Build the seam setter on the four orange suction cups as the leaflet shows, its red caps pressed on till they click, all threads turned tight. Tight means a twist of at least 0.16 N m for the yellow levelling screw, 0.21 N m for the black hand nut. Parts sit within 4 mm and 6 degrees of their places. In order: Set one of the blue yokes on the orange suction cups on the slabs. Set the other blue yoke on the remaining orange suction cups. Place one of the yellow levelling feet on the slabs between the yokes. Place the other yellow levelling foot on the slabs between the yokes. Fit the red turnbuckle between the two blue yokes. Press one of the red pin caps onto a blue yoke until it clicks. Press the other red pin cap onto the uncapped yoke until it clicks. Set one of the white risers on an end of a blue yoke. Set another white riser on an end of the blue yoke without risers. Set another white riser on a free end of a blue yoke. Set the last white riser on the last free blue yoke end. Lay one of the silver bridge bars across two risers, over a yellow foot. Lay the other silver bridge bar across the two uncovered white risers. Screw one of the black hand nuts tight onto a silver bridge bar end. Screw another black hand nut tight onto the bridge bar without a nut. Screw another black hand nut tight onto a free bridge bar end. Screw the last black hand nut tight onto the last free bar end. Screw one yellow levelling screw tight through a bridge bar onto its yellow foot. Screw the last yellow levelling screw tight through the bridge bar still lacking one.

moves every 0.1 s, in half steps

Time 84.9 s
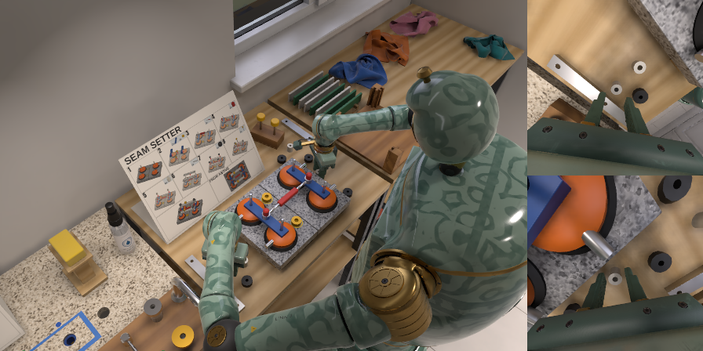C550 R551780485499600501472499596034e623718492 L480770388500600500597500477034e487705316

hold
hold
R502500500500500500483
hold
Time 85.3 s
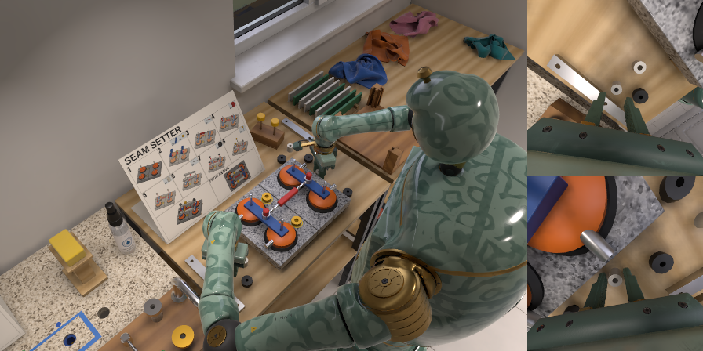C550 R551780485499600501472499596021e624718491 L479770388500600500597500477034e487705316

hold
hold
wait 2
R500474500
R500448498
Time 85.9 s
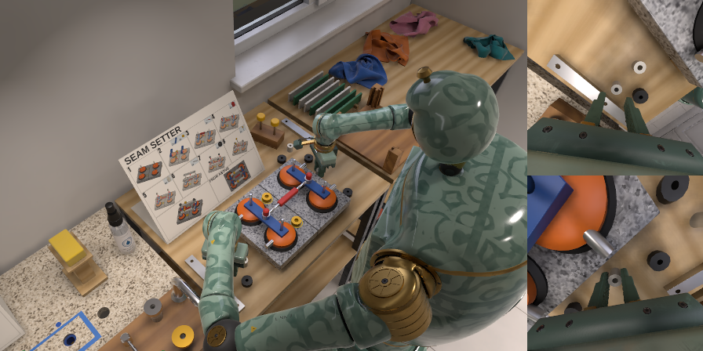C550 R551777485499600501472499596021e624717492 L479770388500600500597500477034e487705316

R499422488500494500500e498472518
R500408478500486500500e492468521
R498412462500476500500
R499428448500468498500
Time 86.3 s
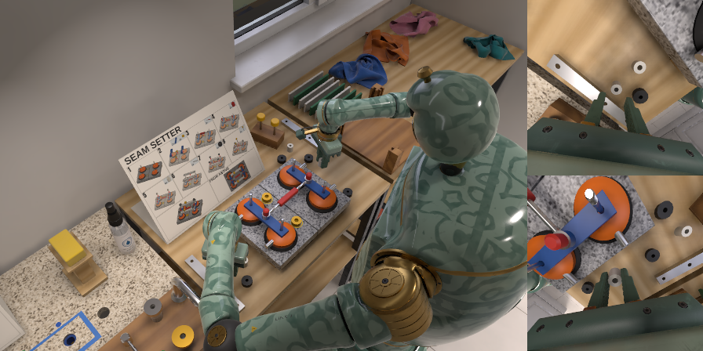C550 R551758479498600501460498591021e622711497 L480770388500600500597500477034e487705316

R499444444500464498500
R499456442498462498500
R499462442498462498500
R499462442500464500500
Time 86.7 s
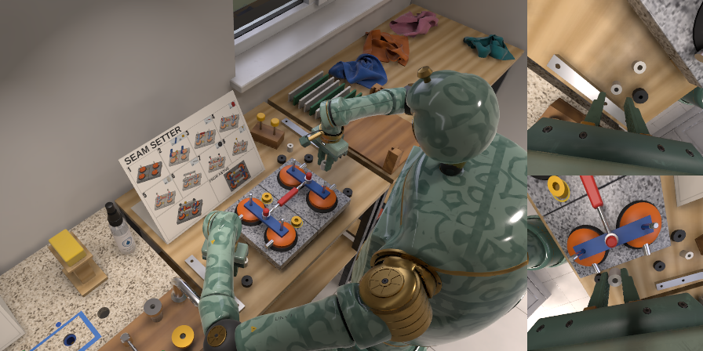C550 R551749466499600501436499577021e615708498 L480770388500600500597500477034e487705316

R499462442500464500500
R499462442500462498500
R499464444500464498500
R499470448500466500500
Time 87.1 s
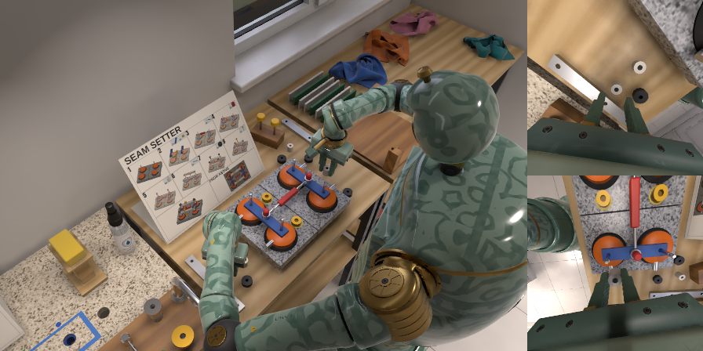C550 R550741454499600502417498556021e605705499 L479770388500600500597500477034e487705316

R498494462498476500500e473512488
R500514478498486500500
R501514492
hold
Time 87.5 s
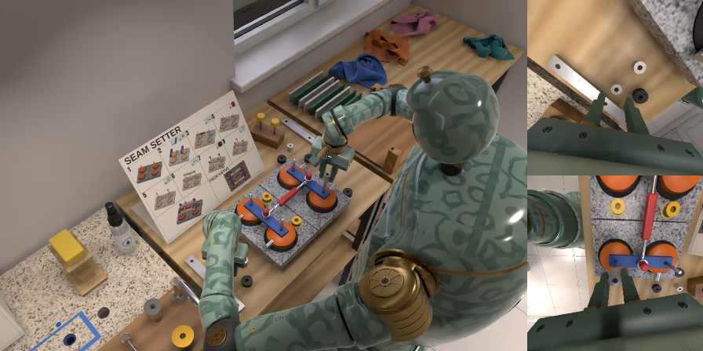C550 R550742450499600501412499548021e601708497 L480770388500600500597500477034e487705316

hold
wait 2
R500506500
R500514500
R500516500
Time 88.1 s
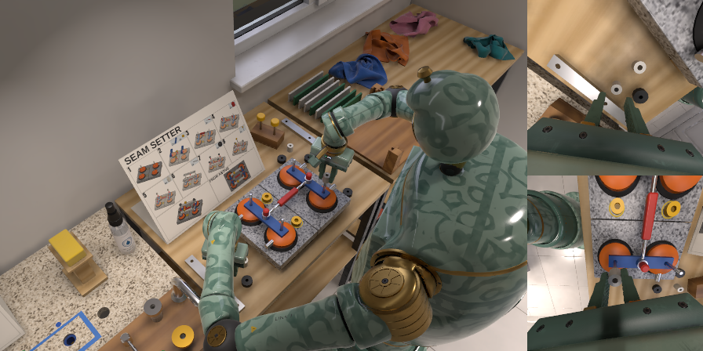C550 R550744450499600501412499548021e602709496 L479770388500600500597500477034e487705316

R500512500
R500506498
hold
hold
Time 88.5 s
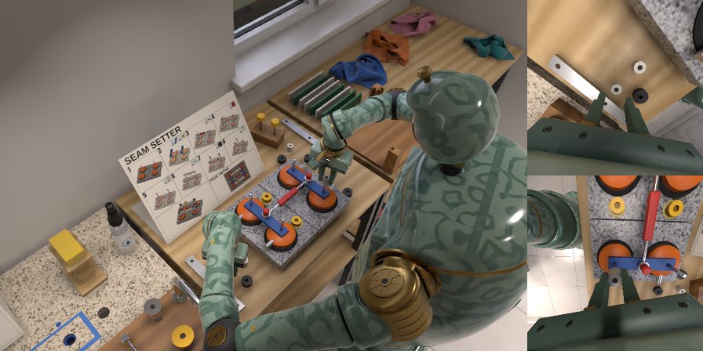C550 R550746450499600501412499548021e603710496 L479770388500600500597500477034e487705316

hold
R502506500
R502514500
R500516500
R500514500
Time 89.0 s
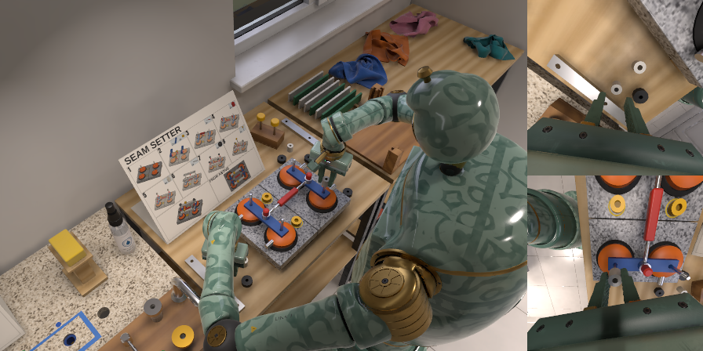C550 R550748450499600501412499548021e604712495 L479770388500600500597500477034e487705316

R502510498
hold
hold
R500498500
R500500500
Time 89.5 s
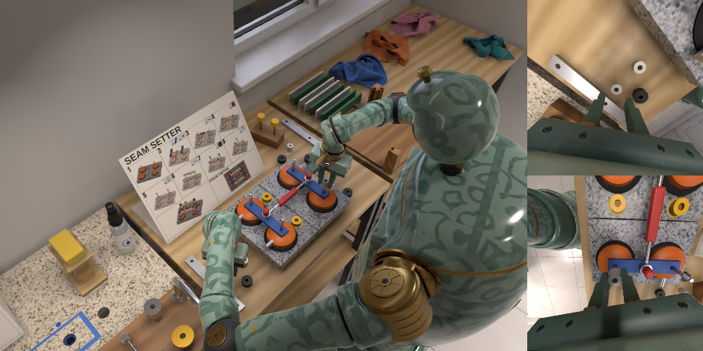C550 R550750450499600501412499548021e604713494 L479770388500600500597500477034e487705316

R500512500
R500524500e509524487
R500530500e512530483
R502532500e514526483
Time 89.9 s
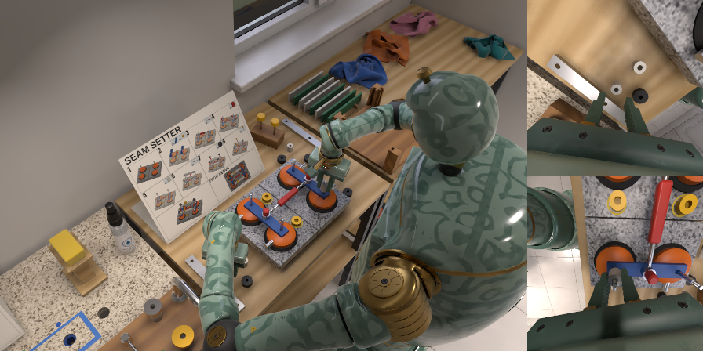C550 R550755450499600501412499548021e606717492 L479770388500600500597500477034e487705316

R502524500e513518487
R500514500500500500511
R500506500
hold
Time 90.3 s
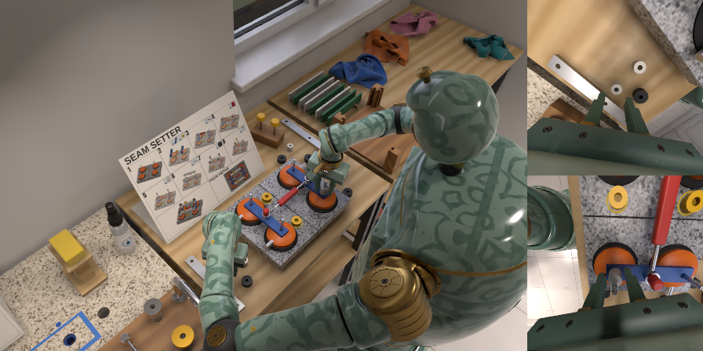C550 R550758450499600501412499548032e608720490 L479770388500600500597500477034e487705316

hold
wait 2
R500476500 L503512508500502500500
R500448500 L505528514
R499422506500496500500 L505540510500502500500
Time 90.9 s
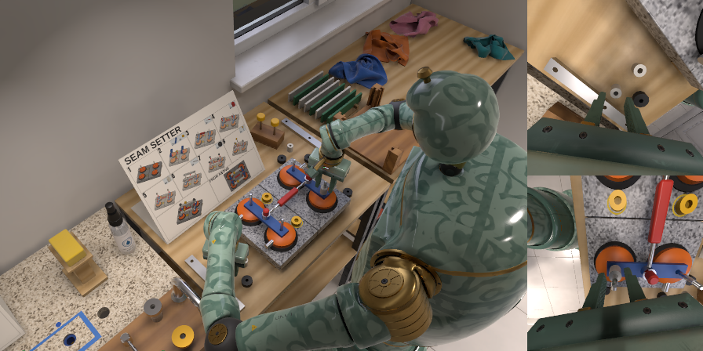C550 R549753450499600501412499548032e605716493 L480773390500600500597500476034e487706318

R494410519500492500500e471432537 L502546504
R484438544500480500500e494458523 L500534500
R476478567500468498503e515494507 L500520500500500502483
R475512579500464498500e526512498
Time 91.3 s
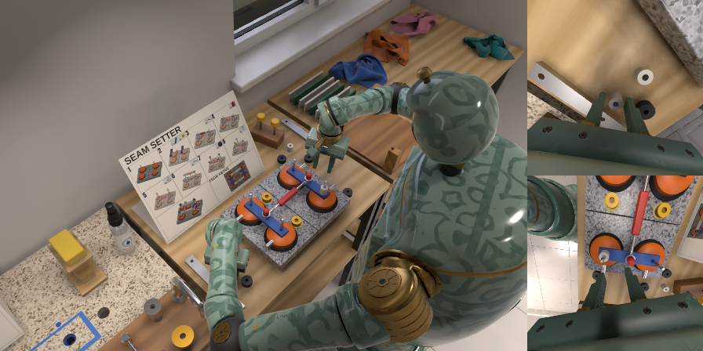C550 R546740459499600501406499535035e604707498 L480780390500600500597500476021e489710320

R474530583500462500500e528518495
R472536583500462502500
R472538583500462502500
R472538583502462502500
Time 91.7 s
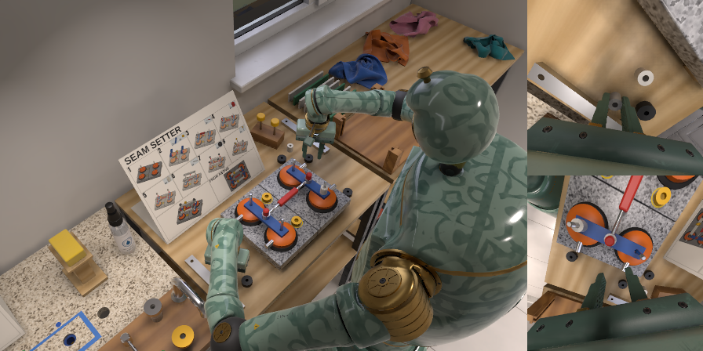C550 R540747477499600500400499507035e608712495 L480780390500600500597500476021e489710320

R471538581502462502500
R472538583502462502500e483542465
R472540583502462502500
R471540581502462502500
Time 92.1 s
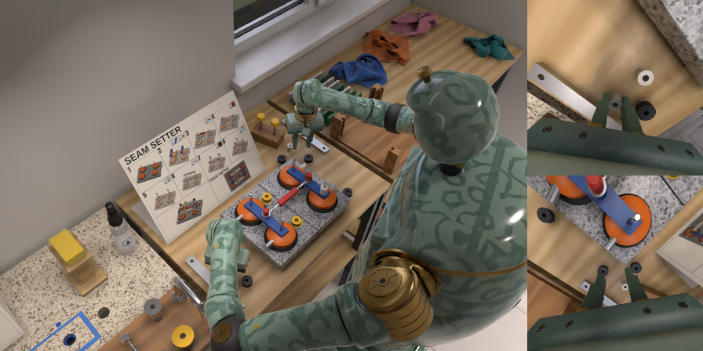C550 R534755495499600499402499479035e604720489 L480780390500600500597500476021e489710320

R473540581504462502500
R473540581504462502500
R475542575502466502500
R483542552502476502500
